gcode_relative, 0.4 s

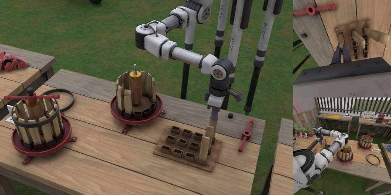R 531 417 160, 0 0 -100, 87 49 0, 8. Base. Camera 1329 1016 1016, -48 -62 -62, -79 61 -1

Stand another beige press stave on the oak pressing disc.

G91 G1 X6.5 Y-10.9 Z53.8 A0.1 B0.0 C-6.1 S0.0
